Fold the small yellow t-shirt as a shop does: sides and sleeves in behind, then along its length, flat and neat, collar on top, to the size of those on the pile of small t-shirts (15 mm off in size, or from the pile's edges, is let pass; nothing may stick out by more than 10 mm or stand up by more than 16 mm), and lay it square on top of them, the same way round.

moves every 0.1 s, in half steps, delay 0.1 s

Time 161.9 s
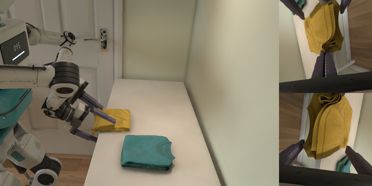C527 R471657467581556516557418499128e449567412 L461648500581557489442582501004e401583578

L501500498500500500506
L502498501500500500512
L503496499
L504494500500500500515
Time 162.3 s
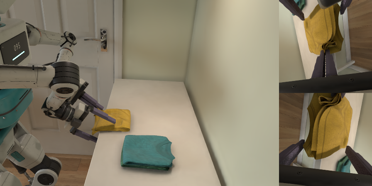C527 R471657467581556516557418499128e449567412 L462648499581557489442582501009e402583577

L504494500
L504494500500500500513
L503494499
L501496498500500500506
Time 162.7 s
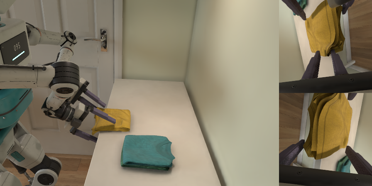C527 R471657467581556516557418499128e449567412 L463647499581557489442582500033e402583577

L498498499
L494498500500500500507
L489498500
L487498499500500500507
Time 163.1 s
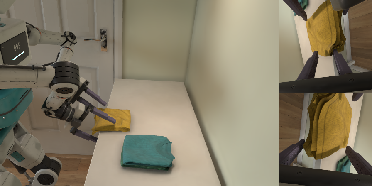C527 R471657467581556516557418499128e449567412 L462646499581557488442582500046e402583577

L487500499
L489502500500500500506e503500499
L489504500
L489502500500500500507
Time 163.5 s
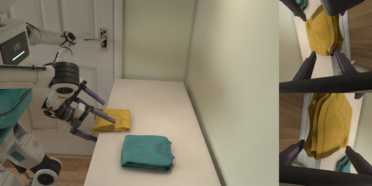C527 R471657467581556516557418499128e449567412 L460646499581557489442582500059e402583577

L491504501
L492506499500500500508
L494508500
L497508501500500500509
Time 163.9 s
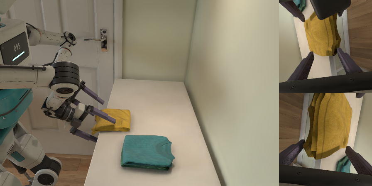C527 R471657467581556516557418499128e449567412 L458647499581557489442582501074e402584577

L500510500
L501512498500500500509
L502512501
L502512501500500500509
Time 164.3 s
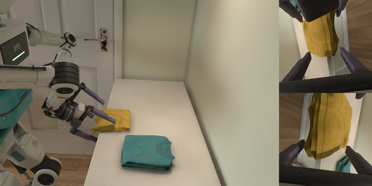C527 R471657467581556516557418499128e449567412 L457649499581557489443582500092e402585577

L504512500
L506512500500500500509
L506510500
L505510498500500500508
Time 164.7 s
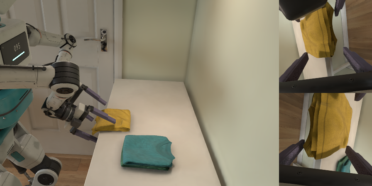C527 R471657467581556516557418499128e449567412 L458652499581557489443582501110e402586576

L505510498
L507510499500500500508
L507508499
L507508499
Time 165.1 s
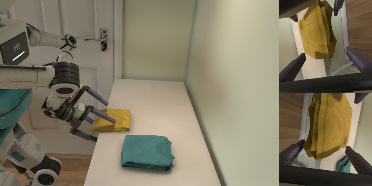C527 R471657467581556516557418499128e449567412 L460654498581557489443582500126e403587575

L507506499
hold
hold
L500500500
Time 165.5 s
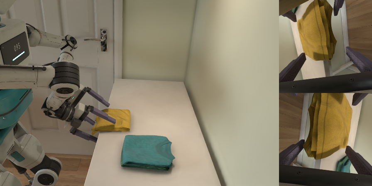C527 R471657467581556516557418499128e449567412 L461655498581557489443582500126e403587575

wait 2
L502502501
L504502500
L507504499
L509506499
L509508499
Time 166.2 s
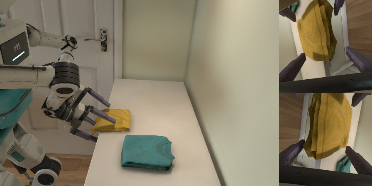C527 R471657467581556516557418499128e449567412 L462656498581557489443582500126e404588575

L512506498
L513506499
L513504499e511496494
L513502499
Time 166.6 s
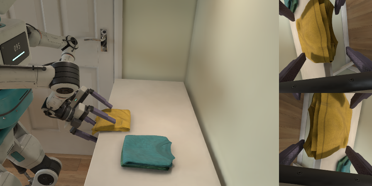C527 R471657467581556516557418499128e449567412 L465657498581557489443582500126e405588574

L514500497
L516500498
L516498498
R502498501 L516498498
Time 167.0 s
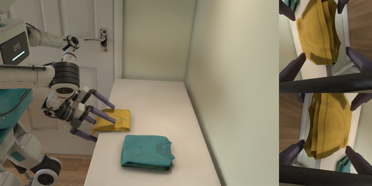C527 R471657467581556516557418499128e449567412 L468658497581557489443582501126e407587573

R502496501 L516498498
L515498500
R500498500 L511496500
R500496500 L507496499
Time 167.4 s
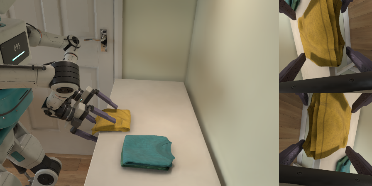C527 R471657467581556516557418499128e449567412 L471657497581557489443582500126e408587572

R500494500500500500495 L503496499500500500497
R498494499 L498494499
R494492500500500500488 L494492500
R491492501 L491492501500500500490
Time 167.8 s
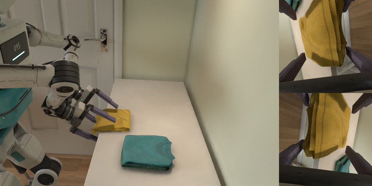C527 R471656467581557516557418500128e449566412 L471656497581557489443582500126e408586572

R491492501501500498480 L491492501500500500485
R491492501 L491492501
R489492500500500500493 L491492501500500500493
R491492501 L490492502
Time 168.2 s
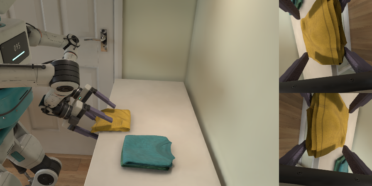C527 R469654467581556516557418499101e449566412 L469654497581557489443582500101e408586573

R493492501500500500491 L489492500500500500491
R493494501 L489494500
R492494499500500500491 L489494500500500500491
R492494499 L489494500
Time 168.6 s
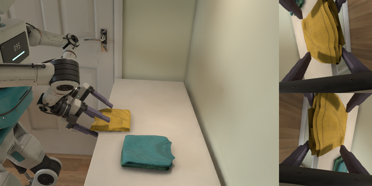C527 R467652467581556516557418499084e449565413 L467653497581557489442582500083e406585574

R494496500500500500492 L491494501500500500492
R493496501 L494494500
R494496500500500500492 L496494500500500500492
R496494500 L496494500
